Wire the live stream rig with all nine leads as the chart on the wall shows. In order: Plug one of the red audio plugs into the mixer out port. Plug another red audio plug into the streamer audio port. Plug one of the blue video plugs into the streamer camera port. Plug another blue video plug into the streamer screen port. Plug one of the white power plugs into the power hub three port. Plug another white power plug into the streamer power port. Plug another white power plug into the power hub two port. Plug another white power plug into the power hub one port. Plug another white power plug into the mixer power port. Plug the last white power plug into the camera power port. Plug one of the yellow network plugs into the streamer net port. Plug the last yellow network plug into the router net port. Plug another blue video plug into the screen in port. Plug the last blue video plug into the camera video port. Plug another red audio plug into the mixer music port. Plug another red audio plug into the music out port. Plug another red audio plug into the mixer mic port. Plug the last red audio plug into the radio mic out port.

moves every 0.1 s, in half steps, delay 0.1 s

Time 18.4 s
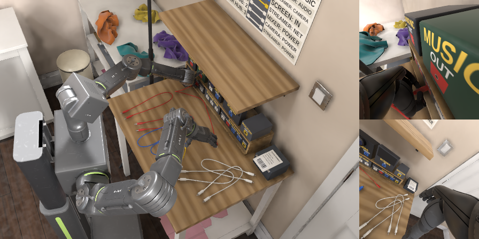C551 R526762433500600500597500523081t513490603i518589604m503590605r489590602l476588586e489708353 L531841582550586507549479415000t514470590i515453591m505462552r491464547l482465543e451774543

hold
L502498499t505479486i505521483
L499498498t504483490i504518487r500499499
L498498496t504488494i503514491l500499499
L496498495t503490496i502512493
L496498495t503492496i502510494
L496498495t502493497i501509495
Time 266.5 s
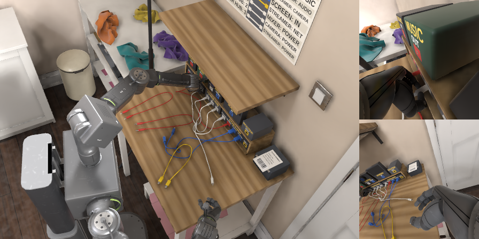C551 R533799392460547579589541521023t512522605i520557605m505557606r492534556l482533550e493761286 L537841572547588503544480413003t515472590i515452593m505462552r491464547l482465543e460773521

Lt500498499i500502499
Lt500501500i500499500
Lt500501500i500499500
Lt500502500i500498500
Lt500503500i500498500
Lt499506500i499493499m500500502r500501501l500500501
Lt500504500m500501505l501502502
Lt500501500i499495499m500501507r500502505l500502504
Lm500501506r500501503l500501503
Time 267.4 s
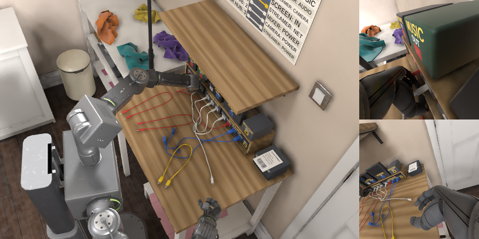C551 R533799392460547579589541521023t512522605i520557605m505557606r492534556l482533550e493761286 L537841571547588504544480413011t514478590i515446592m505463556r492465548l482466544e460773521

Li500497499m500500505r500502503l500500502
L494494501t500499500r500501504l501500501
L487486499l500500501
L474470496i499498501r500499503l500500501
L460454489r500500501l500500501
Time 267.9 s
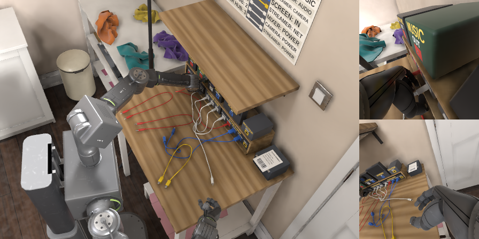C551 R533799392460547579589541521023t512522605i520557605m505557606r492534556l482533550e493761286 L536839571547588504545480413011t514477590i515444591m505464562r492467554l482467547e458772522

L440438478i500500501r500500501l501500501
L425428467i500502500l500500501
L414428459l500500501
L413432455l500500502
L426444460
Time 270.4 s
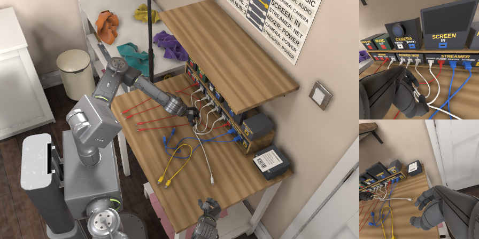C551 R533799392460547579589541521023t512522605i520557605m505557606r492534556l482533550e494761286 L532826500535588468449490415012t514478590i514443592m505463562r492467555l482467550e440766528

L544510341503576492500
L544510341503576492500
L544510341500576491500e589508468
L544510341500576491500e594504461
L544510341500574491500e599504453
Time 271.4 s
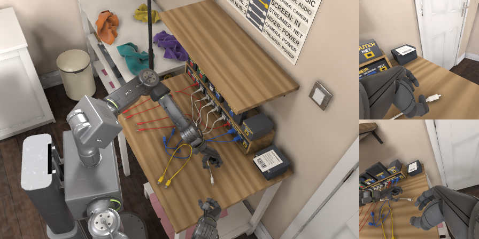C551 R533799392460547579589541521023t512522605i520557605m505557606r492534556l482533550e493761286 L548834443504587451401498489012t514478590i514443592m505463562r492467555l482467550e473769513

L506552478
L500542491
L498526496
hold
hold
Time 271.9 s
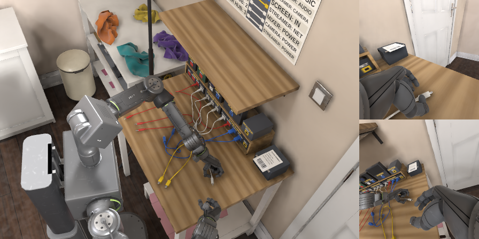C551 R533799392460547579589540521023t512522605i520557605m505557606r492534556l482533550e493761286 L548841440502587450400499495012t514478590i514443592m505463562r492467555l482467550e476774510

hold
hold
L498506501
L499512503501498497500
L499520503
L499524503
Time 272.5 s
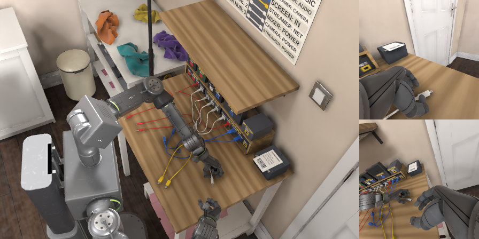C551 R533799392460547579589541521023t512522605i520557605m505557606r492534556l482533550e493761286 L549843440503587450400500494012t514478590i514443592m505463562r492467555l482467550e475776510

L498526501
L498526501
L498520501
L498516501
hold
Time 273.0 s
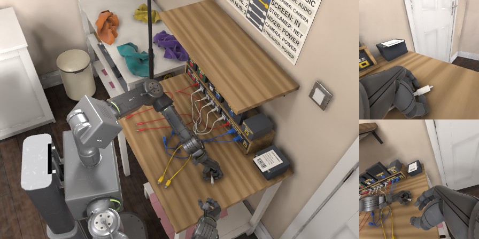C551 R533799392460547579589541521023t512522605i520557605m505557606r492534556l482533550e493761286 L549848440503587450400500494012t514478590i514443592m505463562r492467555l482467550e475779509

hold
hold
hold
hold
Lt499500501i499499501
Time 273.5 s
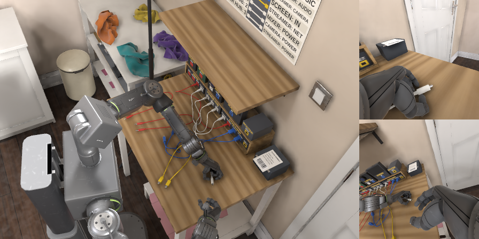C551 R533799392460547579589540521023t512522605i520557605m505557606r492534556l482533550e493761286 L549848440503587450400500494012t515478590i515444591m505463562r492467555l482467550e475779509

L497500499t499497501i500502501
Lt499495500i500504500
Lt500495500i501505500
Li501505500
Li501505500
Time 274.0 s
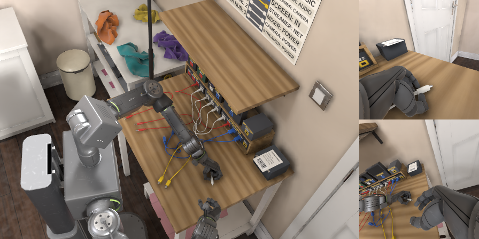C551 R533799392460547579589541521023t512522605i520557605m505557606r492534556l482533550e493761286 L549848440503587450400500494006t515474590i515448592m505463562r492467555l482467550e475779509

Li500505500
Lt499498500i500505500
Lt500500499i500501499
Lt500496498i501505497m500500499r500499498l500500498
Lt501492496i502508495m500500497r500500497l501500498
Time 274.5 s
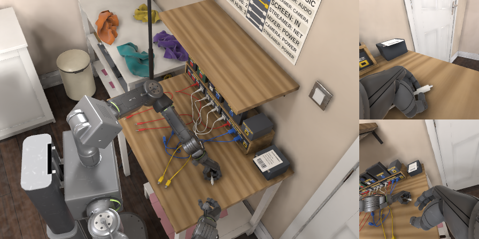C551 R533799392460547579589541521023t512522605i520557605m505557606r492534556l482533550e493761286 L549848440503587450400500494003t515473590i515452591m505463562r492466555l482467550e475779509

Lt500494497i501506497
Lt500495499i500504499m500500497r500500498l501499498
Lm500500497r500500498
Lr500500498l500500498
Lt501494498i501505497m500500497r500500498l500500498
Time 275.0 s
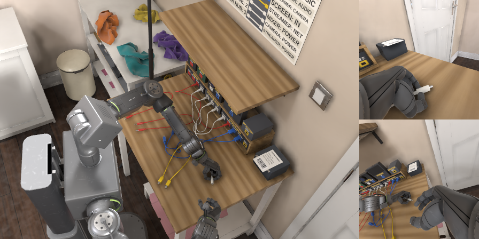C551 R533799392460547579589540521023t512522605i520557605m505557606r492534556l482533550e493761286 L549848440503587450400500494002t515473590i515453592m506463557r492466551l482466547e475779509

Lt501493497i502506496r500500498
Lt501492497i502507496m500500498r500500498l500500498
Lt500496498i500504498m500500498r500500498
L498496501m500499498r500499498l500499498
L498490501
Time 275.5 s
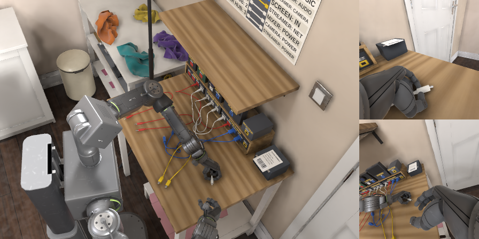C551 R533799392460547579589541521023t512522605i520557605m505557606r492534556l482533550e493761286 L549848440503587451400500494002t515473590i515453591m506463554r492466548l482466544e475779509

L498476501e505478502
L498458501
L497434503500498500500r499499499
L495418509501496502500
L493416525500488504500
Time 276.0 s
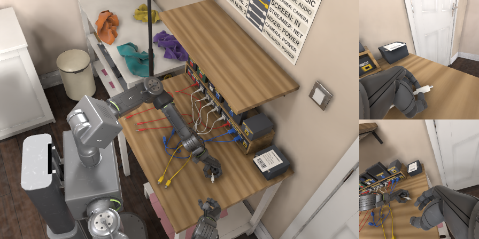C551 R533799392460547579589541521023t512522605i520557605m505557606r492534556l482533550e493761286 L549839441504587451400500493003t515473590i515453591m506462553r491465547l482465543e475773511

L492428541499478507500t501495498r500499500
L488450562500468511500t501494497i501506497e467466530
L484468574499460513500t501493497i501507497e463478529
L484478583499456513500t501492497i501508496e462482527
L483484586497454514500t502491496i502508495e461488526
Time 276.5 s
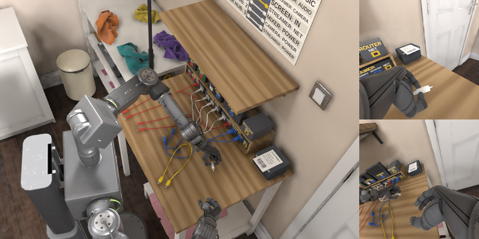C551 R533799392460547579589541521023t512522605i520557605m505557606r492534556l482533550e493761286 L547829452508587452404493472002t515473590i515453591m506462553r491464547l482465543e468767517

L484486588497452514500t502489495i502509494e464486522
L484488588498452516500
L482488589496452515500i501510495
L482488589496452515500t501488495
L482488589496452515500
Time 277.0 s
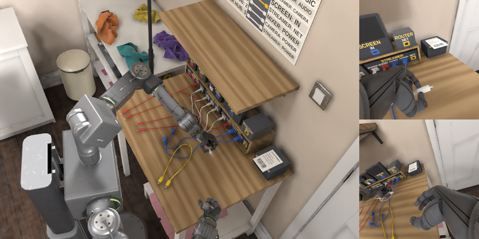C551 R533799392460547579589541521023t512522605i520557605m505557606r492534556l482533550e493760286 L544827469515587453419483444002t515472590i516453591m506462553r491464547l482465543e460765522

L482488589495452513500
L484488588493450514500
L484488588492450512500
L484488588490450513500t502491496i502509495l500499500
L484486588490452511500t501492496i501508495e472486512
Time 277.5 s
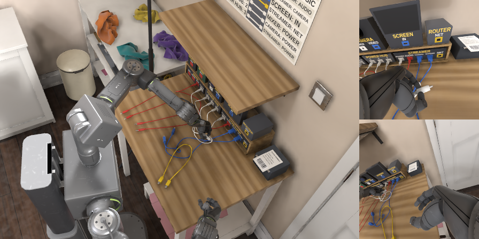C551 R533799392460547579589541521023t512522605i520557605m505557606r492534556l482533550e493760286 L541825487523586455444474422002t515472590i516453592m506462553r491464547l482465543e453764525

L481488587490452511500t501495498i501505498
L482486589489452509500
L483486586489452509500
L484488588489452509500
L483488586488452507500i500506497
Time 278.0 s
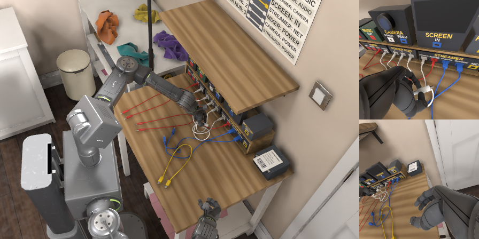C551 R533799392460547579589540521023t512522605i520557605m505557606r492534556l482533550e493761286 L538822504531584456473464411002t515472590i517453592m506462553r491464547l482464543e448762527

L483488586488450507500
L483486586487450506500
L483486586487450506500
L483486586486450504500
L483488586486450502500i501506496e493494503
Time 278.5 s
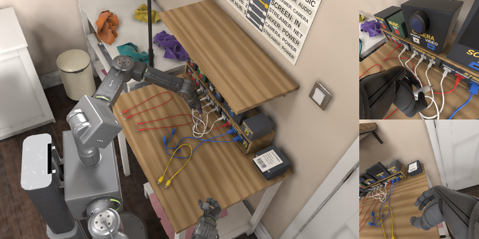C551 R533799392460547579589541521023t512522605i520557605m505557606r492534556l482533550e493761286 L536820521542582461505455411002t515472590i516453592m506462553r491464547l482464543e444762528

L483488586486450502500t501493497i501507496e494494502
L483488586485450500500t501492496i502508495e497494503
L485488585487452499500t501491496i502509495e498496501
L488488584487454499500t501490495i502510494
L500494576488460498500t501489495i501511493
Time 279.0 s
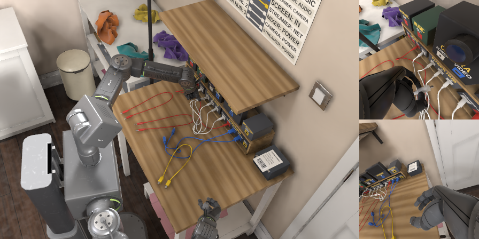C551 R533799392460547579589540521023t512522605i520557605m505557606r492534556l482533550e493761286 L533818538553579468533446422002t515472590i517453592m506462553r491464547l482464543e443761528

L516498567491468500500
L532506554
L544510542
L541510530
L533508521502498499500
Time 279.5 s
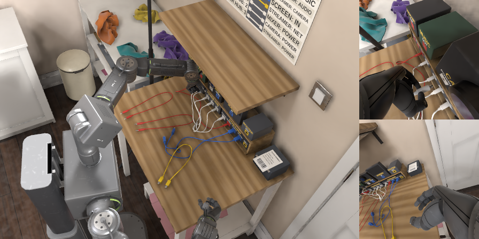C551 R533799392460547579589541521023t512522605i520557605m505557606r492534556l482533550e493761286 L539819549557577472543443430002t515472590i516454592m506462553r491464547l482464543e451762526

L520504511
Lt501490496i502509495
Lt501494498i501506497
Lt501495498i501505497
hold
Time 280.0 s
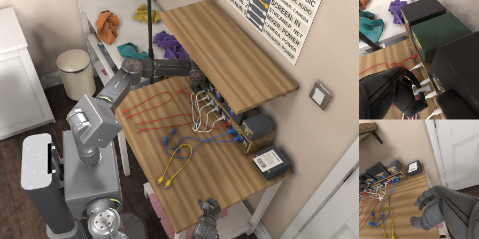C551 R533799392460547579589540521023t512522605i520557605m505557606r492534556l482533550e493761286 L542820551558577473544443430002t515472591i516453592m506462553r491464547l482464543e455762524

hold
L500498500503496497500t501494497i501506496
L503498501503494492500
L503498501506492489500
L504498500506492489500
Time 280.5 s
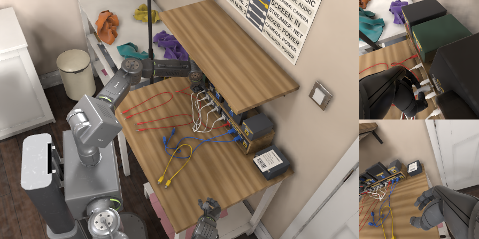C551 R533799392460547579589541521023t512522605i520557605m505557606r492534556l482533550e493761286 L543820551561576476544443430002t516472590i516453592m506462553r491464547l482464543e454762525

L504500500505494491500
L504500500
L505500502
L505498502
L505498502
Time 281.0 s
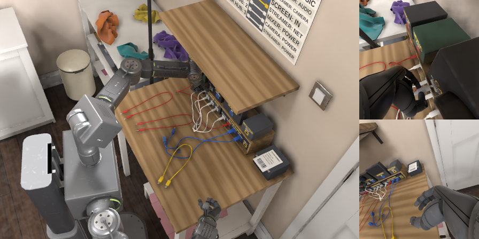C551 R533799392460547579589541521023t512522605i520557605m505557606r492534556l482533550e493761286 L544820552564574479544443430002t515473590i516453591m506462553r491464547l482464543e454763525

L505498502
L503498503
Lt501492497i501507496
Lt502491496i501509495
Lt502489495i501510494
